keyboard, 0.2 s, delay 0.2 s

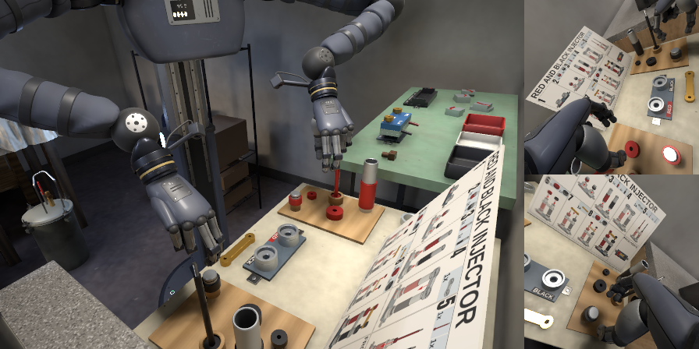R -126 352 403, 0 100 0, 73 0 -69, 49, tips 15 14 125, 24 77 126, 6 78 125, -10 40 66, -21 39 60. L 125 309 629, 1 100 0, -16 0 99, 48, tips 15 -14 125, 24 -77 126, 6 -78 125, -10 -40 67, -21 -39 60. Base. Camera 475, -3 47 88, 100 6 0

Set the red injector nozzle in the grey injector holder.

R> d1 f1 s1 x13 thumb 0 6 -1 index 0 -1 -1 middle 0 -1 -1 little 0 0 -1 L> a21 f24 w14 e5 x13 thumb 0 -5 -1 index 0 1 -1 middle 0 1 -1 little 0 0 -1
